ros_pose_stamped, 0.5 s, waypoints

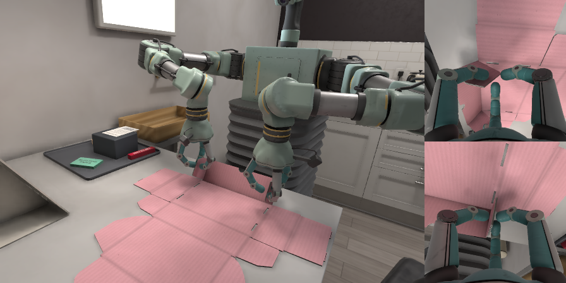R 458 -56 58, -5 1 -100, -17 -99 0, 12, tips 0 -20 133, 12 3 133, -8 5 133. L 459 175 58, -5 -2 -100, 77 64 -5, 22, tips 0 19 132, 17 -11 133, -15 -8 132. Base. Camera 978 379 381, -76 -56 -34, -61 79 5
right_pose: {position: {x: 0.4585, y: -0.0556, z: 0.0579}, orientation: {x: -0.996, y: 0.086, z: 0.027, w: 0.004}}
right_gripper: {position: 0.0119}
right_thumb: {thumb_x: 0.0000, thumb_y: -0.0204, thumb_z: 0.1331}
right_index: {index_x: 0.0117, index_y: 0.0035, index_z: 0.1330}
right_middle: {middle_x: -0.0075, middle_y: 0.0052, middle_z: 0.1327}
left_pose: {position: {x: 0.4592, y: 0.1746, z: 0.0582}, orientation: {x: -0.425, y: -0.905, z: 0.019, w: 0.021}}
left_gripper: {position: 0.0217}
left_thumb: {thumb_x: 0.0000, thumb_y: 0.0190, thumb_z: 0.1321}
left_index: {index_x: 0.0173, index_y: -0.0110, index_z: 0.1327}
left_middle: {middle_x: -0.0148, middle_y: -0.0082, middle_z: 0.1324}
base: {forward: 0.0000, left: 0.0000, turn_left: 0.000}

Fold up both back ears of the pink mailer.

right_pose: {position: {x: 0.4576, y: -0.0626, z: 0.0929}, orientation: {x: -0.995, y: 0.101, z: 0.023, w: 0.002}}
right_gripper: {position: 0.0297}
right_thumb: {thumb_x: 0.0000, thumb_y: -0.0235, thumb_z: 0.1329}
right_index: {index_x: 0.0192, index_y: 0.0110, index_z: 0.1327}
right_middle: {middle_x: -0.0192, middle_y: 0.0112, middle_z: 0.1324}
left_pose: {position: {x: 0.4711, y: 0.1838, z: 0.0982}, orientation: {x: -0.410, y: -0.912, z: 0.015, w: 0.018}}
left_gripper: {position: 0.0317}
left_thumb: {thumb_x: 0.0000, thumb_y: 0.0237, thumb_z: 0.1321}
left_index: {index_x: 0.0214, index_y: -0.0124, index_z: 0.1327}
left_middle: {middle_x: -0.0207, middle_y: -0.0121, middle_z: 0.1324}
base: {forward: 0.0002, left: 0.0000, turn_left: 0.000}
